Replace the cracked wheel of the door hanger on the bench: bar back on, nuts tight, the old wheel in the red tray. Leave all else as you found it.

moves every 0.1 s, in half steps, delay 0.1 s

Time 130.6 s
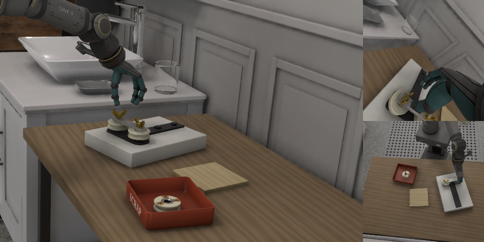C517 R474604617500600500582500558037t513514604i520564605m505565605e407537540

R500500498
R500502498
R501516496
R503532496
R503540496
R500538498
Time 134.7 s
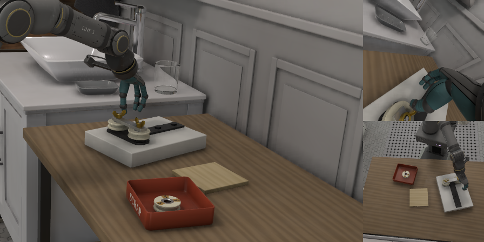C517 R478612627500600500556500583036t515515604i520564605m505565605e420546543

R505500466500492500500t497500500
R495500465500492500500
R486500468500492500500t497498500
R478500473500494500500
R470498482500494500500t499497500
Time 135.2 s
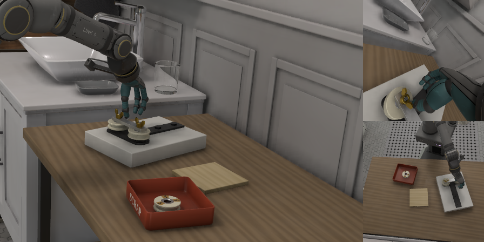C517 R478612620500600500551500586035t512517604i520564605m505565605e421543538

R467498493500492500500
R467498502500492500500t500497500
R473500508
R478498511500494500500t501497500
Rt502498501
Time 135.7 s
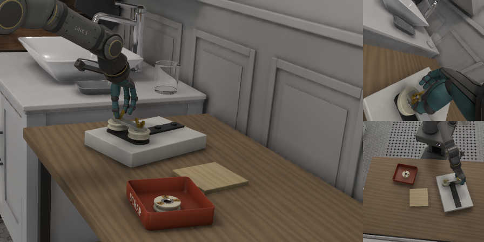C517 R472612620500600500547500588038t510514604i520564605m505565605e418540535

Rt503499501
Rt504500501
R500500500t504501500
Rt504502500
Rt504502500
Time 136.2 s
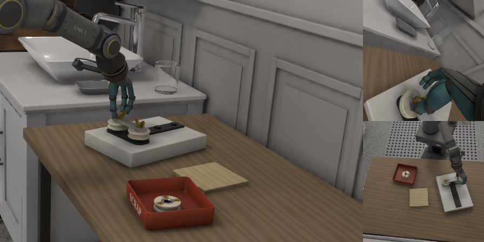C517 R470612621500600500545500589040t511512605i520564605m505565605e418540535

hold
Rt504503500
R499498496500496500500t504503500
R497496490500480500500
R496494483500466500500t504503499
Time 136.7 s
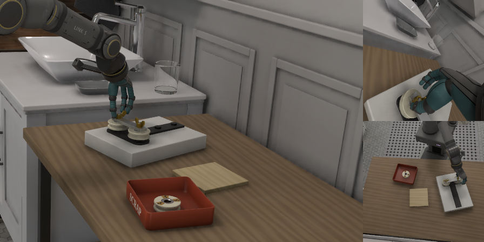C517 R470612620500600499544500590039t512513605i520564605m505565605e418541535

R497494481502456502500
R496494483502460502500t500501500
R499496490502472502500t498499500
Rt497499500
R500498498t498499500
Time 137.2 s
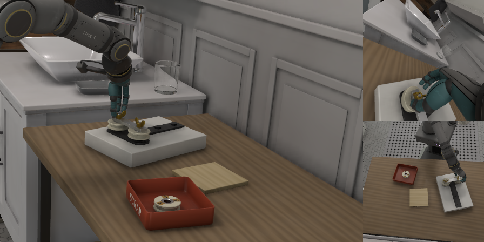C517 R470611618500600500520500598037t514515604i520564605m505565605e424542530

R500498498500500500500
R500498498
Rt500504500i500496500m500496500
Rt500510500i500491500m500490500
Rt500503500i500499500m500499500
Ri499500500m500499500
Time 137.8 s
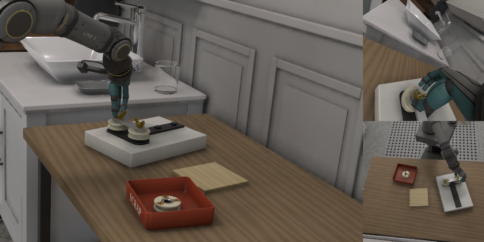C517 R470611618500600500519500598027t513520604i520559605m505559605e424542530

Rt500502500i500496500m500496500
Ri500496500m500495500
Rt500504500i500496500m500495500
Rt500502500i500499500m500499500
Rt500508498i499496499m500496498
Rt500502500i500498500m500499500
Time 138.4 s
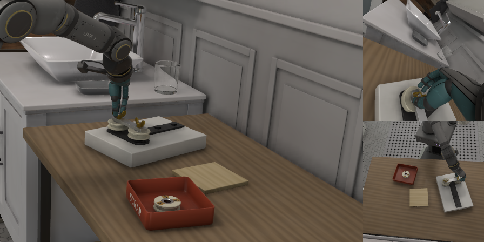C517 R470611618500600500519500598021t513522604i520556605m505555605e424542530

Rt500504499m500497499
Rt500497501i500501501m500501501
R500500498500504500500t500498501
R500498500500516500500
R500498500500526500500
R500498502500534500500
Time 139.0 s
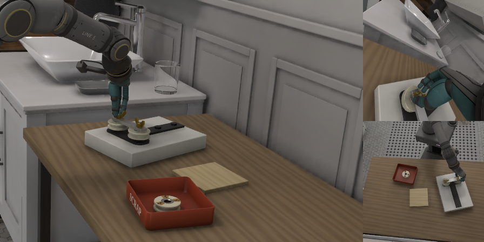C517 R469611618500600500524500597018t513524605i520555606m505554605e423542530

R500500502500542500500
R500502502498558500500
R502500502500574500500t500501500
R502498502500584498500
R502496502500588498500
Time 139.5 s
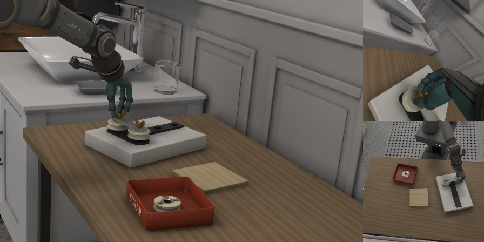C517 R470612618499600499559501581019t511523605i520555606m505554605e415538535

R504496503500590498500
R504496503500592498500t503503499
R506496503500592498500t504503499
R504496503498590498500t505504499
R506496501498590498500t507504499
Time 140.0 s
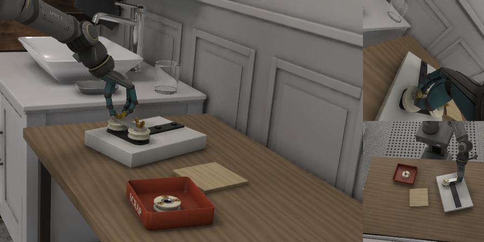C517 R470611619499600500594501534020t509522604i520555606m506555606e403540546

R504498501498590498500t508505499
R504498501500592498500t510506499
R504498501500584498500m499498499
R502498498500566500500t513507500m499497499
R502498498500548500500t514508499
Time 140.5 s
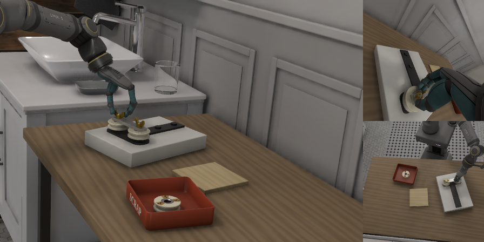C517 R471611619500600500596500471021t506522604i520555606m506557606e402550559

R503496496500536500500t516508499m498495498
R500498498500494500500t517508499
R500498498500484500500t518508499m498494498
Rt519509499m498493498
Rt518509498
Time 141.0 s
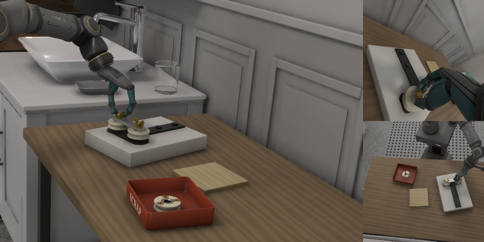C517 R471611619500600501592500460021t509523605i520555606m507557606e403554562

Rt518509497m497492497
R500498498500496500500t519507497i500502500m497494497
R503498496500462502500t519501497i500507500m497500497
R501496496498428502500t520494498i500513500m496507498
R501482496498430500500t520487498i500516500m496515498
